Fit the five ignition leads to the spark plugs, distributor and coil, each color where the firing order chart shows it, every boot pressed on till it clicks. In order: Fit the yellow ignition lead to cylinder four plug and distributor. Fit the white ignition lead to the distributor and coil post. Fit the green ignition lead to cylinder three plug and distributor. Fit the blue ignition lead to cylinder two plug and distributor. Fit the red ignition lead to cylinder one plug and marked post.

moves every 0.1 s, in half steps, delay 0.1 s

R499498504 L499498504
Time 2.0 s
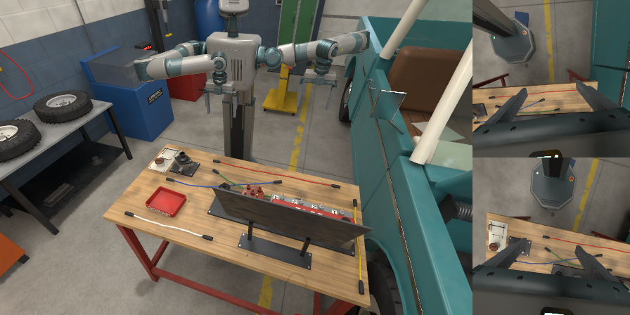C542 R485660501500600500597500476128e401604509 L598646495500600500597500476128e657587555

hold
L499500498498500501500
L496506491495500503500
L496512478491498504500
L494516467488498505500
L493522457483498508500
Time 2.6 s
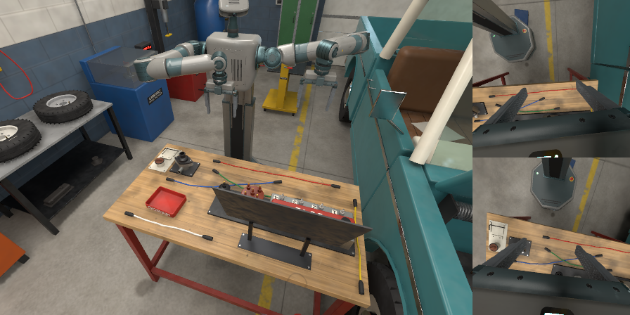C542 R485660501500600500597500476128e401604509 L598647493498600498597501476128e658588555

L490526445481498509500
L485530434476500512500
L482534421472500513500
L476536411469500515500e505560481
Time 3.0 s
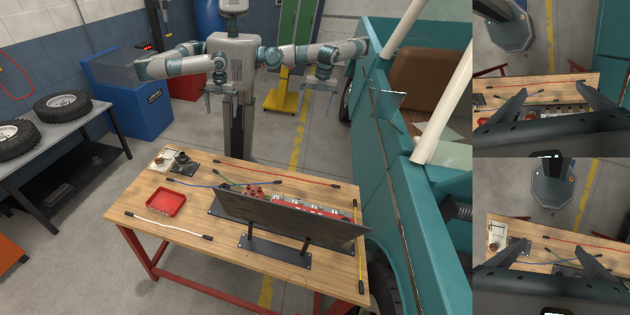C542 R485660501500600500597500476128e401604509 L596651484494599488597504477128e659594554

L471536401465502513500e503566474
L463534391461504514500e501576467
L454534384458506516500e496576462
L442528377454508517500
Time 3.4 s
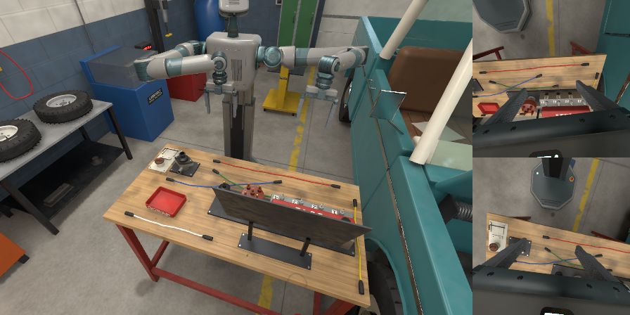C542 R485660501500600500597500476128e401604509 L592658469486595471597507475128e659604550

L428522375452512516500
L414514373448516515500e480582443
L394506376444520514500e475578439
L375494379441526513500e467568431
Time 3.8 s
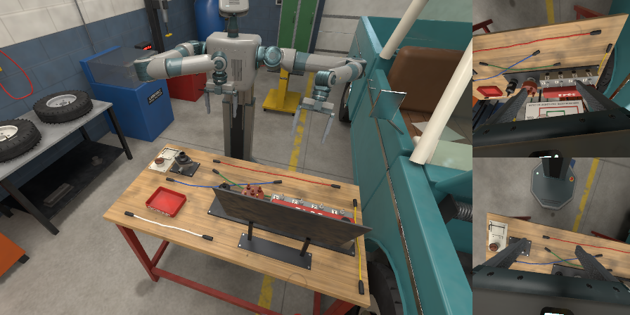C542 R485660501500600500597500476128e401604509 L584662450477585452595509468128e657618543

L353482390439532513500e457568422
L333470403437538512500e448566416
R498498501 L312460423435544510500e441558410
L290450448433550509500e434550406
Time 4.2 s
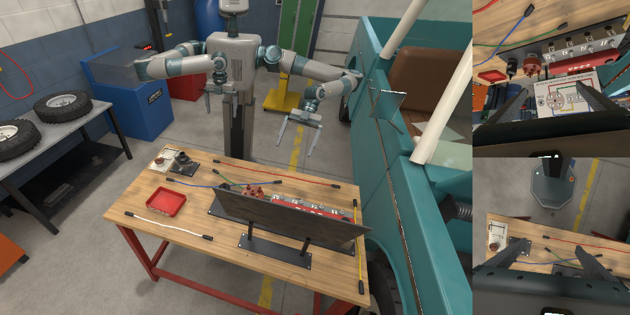C542 R485660501500600500597500476128e401604509 L564662430463564433588503453128e651629530

L270440476430556506500e424540399
L255434509429564504500e416530397
L245434546427570501500e406516394
L246438581426576497500e403502397
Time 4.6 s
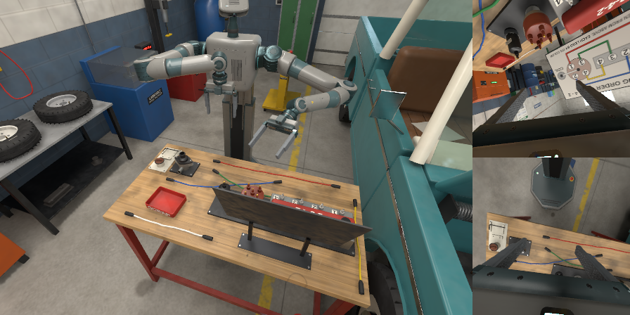C542 R485661501500600500597500476128e401604509 L531655421441536428572484432128e640636514

L261444604422580489500e402486401
L296450611413580483500e408468411
L340454602405574477500
R499498504 L384462585398568471500
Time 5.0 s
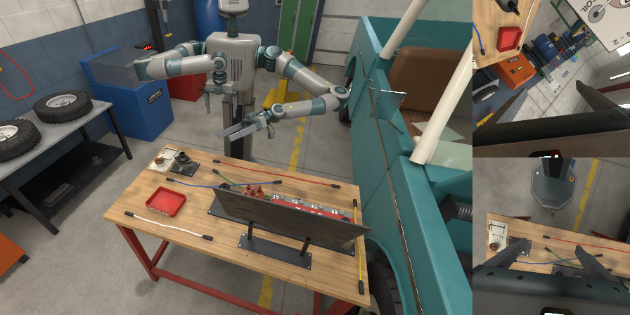C542 R485661501500600500597500476128e402604509 L486644434412510453534446423128e624635498

L420472568395564468500
L446486556395560466500
Re500504500 L467502547398558462500e452410464
L483518539401558461500e453406469
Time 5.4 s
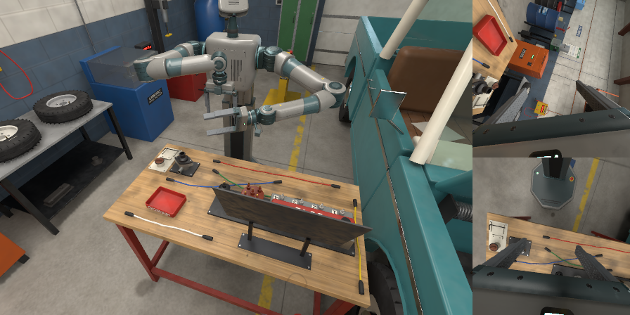C542 R485660501500600500597500476128e402604509 L471639445402507480502411455128e615624489

L500530531406558458500e453406473
L517544521411558455500e458408480
L531556517417558453500e457410484
L545568510427558449500e448412484
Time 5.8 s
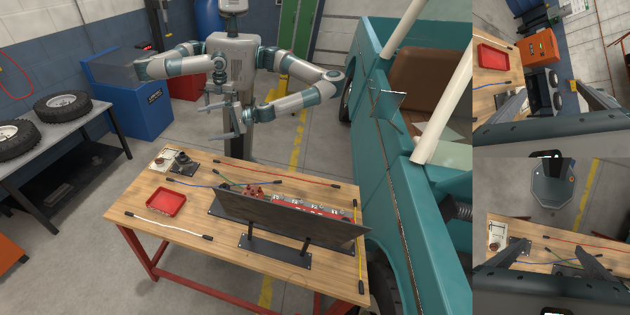C542 R485660501500600500597500476128e402604509 L469643451404528507473406520128e608609485

L556576507436556444500
L568580500444554437500
L583580493451550435500
L593574484456546432500e435416495
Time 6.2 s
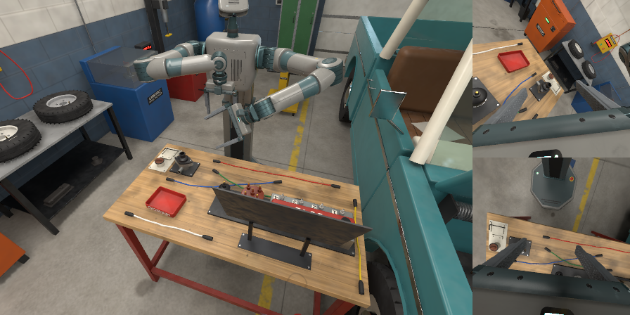C542 R485660501500600500597500476128e402604508 L478656452422560518463432564128e601595483

L602562474462540434500
L607544464466534435500
L608528459469528438500
L605512456474522443500
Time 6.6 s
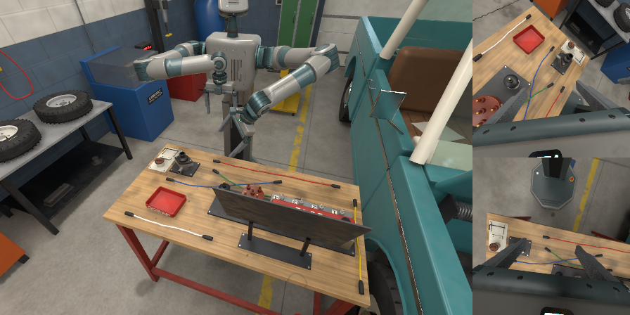C542 R485661501500600500597500476128e402604508 L494667448453587516462464585128e593582483

L599500456477518448500e450444507
L588492459479514455500
L576486464484512460500
L560484470486508467500
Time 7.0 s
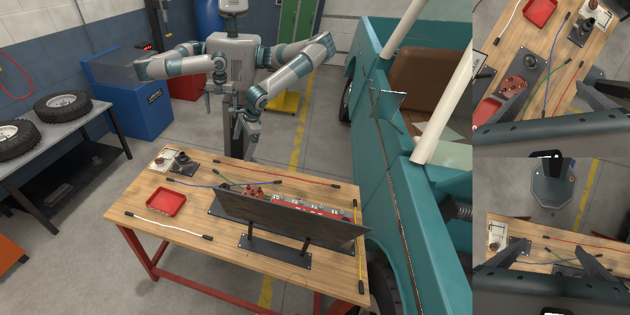C542 R485661501500600500597500476128e402604508 L511668440483598507466488593128e586573485

L545486479490506477500
L530488487492504483500
hold
L506496500
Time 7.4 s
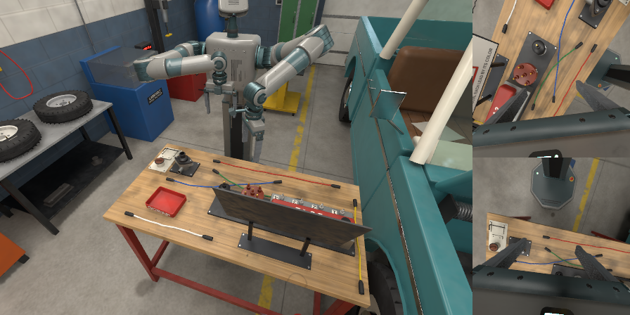C542 R485660501500600500597500476128e402604508 L520666436498600501469499595128e583568486

hold
hold
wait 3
L497496505
L496496507
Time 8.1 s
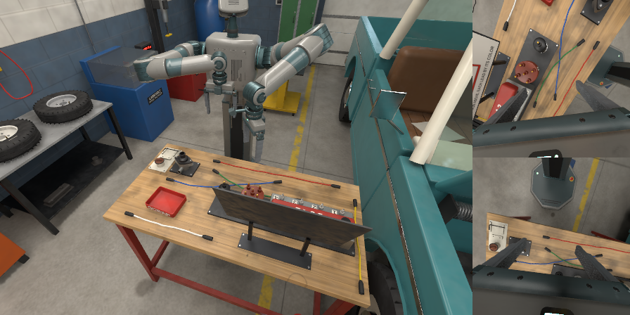C542 R485660501500600500597500476128e402604509 L521666435500600500469500595128e583568486

hold
hold
hold
R495498503500500500460 L497496503500500500460
R476498498498502499460 L483498510500500500460e488512491
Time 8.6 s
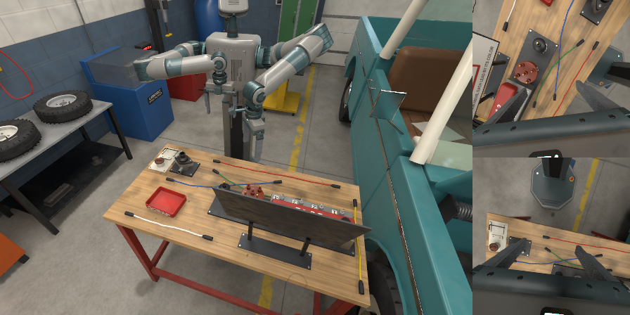C542 R485660501500600500597500476128e402604509 L520666436500600500469500595128e583567487

R451500491496508501460 L464498517501500498460e481520485
R416500482493518502460 L443502526501500496460e469534475
R390502477489528503460 L427502532502500492460e456542470
R373504472486536505485 L418502536503500490500e440544467
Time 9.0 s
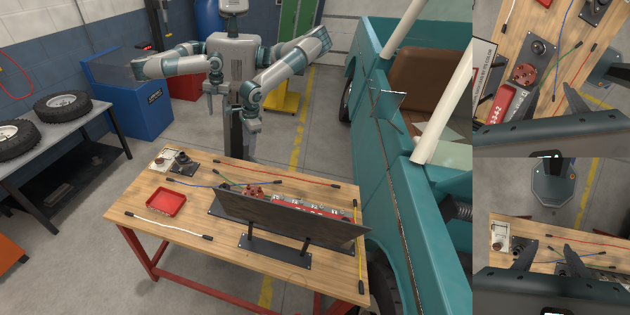C542 R479661500499600498596500472051e396604511 L516666438501600500469500595049e581569485

R368504469486542507500 L415502537503500488500e422530473
R366504468485544508500 L415504539503500488500e406516479
R366502468485544508500 L415504539504500486500
R365500470485542510500 L413506539506500487500
